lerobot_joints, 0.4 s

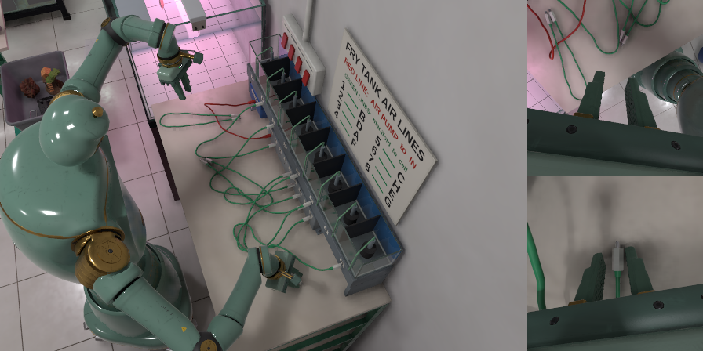R joints 63 59 -76 106 58 -80 121, 547 -344 20, 53 -18 -83, -61 -77 -22, 26. L joints 104 59 -62 121 158 -135 73, 395 241 322, 13 -13 -98, -70 -71 0, 26. Torso joints 318. Base. Camera 276 -717 1351, 20 49 -85, 93 -35 2
{"right_j1.pos": 62.8, "right_j2.pos": 58.6, "right_j3.pos": -75.8, "right_j4.pos": 105.7, "right_j5.pos": 58.2, "right_j6.pos": -80.1, "right_j7.pos": 121.2, "right_grip.pos": 24, "left_j1.pos": 103.8, "left_j2.pos": 58.5, "left_j3.pos": -61.7, "left_j4.pos": 121.5, "left_j5.pos": 157.9, "left_j6.pos": -135.3, "left_j7.pos": 73.3, "left_grip.pos": 24, "t1.pos": 318.0, "forward.pos": 0.0, "left.pos": 0.0, "turn_left.pos": 0.0}

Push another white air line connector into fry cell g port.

{"right_j1.pos": 62.7, "right_j2.pos": 58.6, "right_j3.pos": -75.9, "right_j4.pos": 105.5, "right_j5.pos": 58.3, "right_j6.pos": -79.7, "right_j7.pos": 121.0, "right_grip.pos": 0, "left_j1.pos": 103.8, "left_j2.pos": 58.5, "left_j3.pos": -61.7, "left_j4.pos": 121.4, "left_j5.pos": 158.0, "left_j6.pos": -135.3, "left_j7.pos": 73.2, "left_grip.pos": 24, "t1.pos": 317.8, "forward.pos": 0.0, "left.pos": 0.0, "turn_left.pos": 0.0}
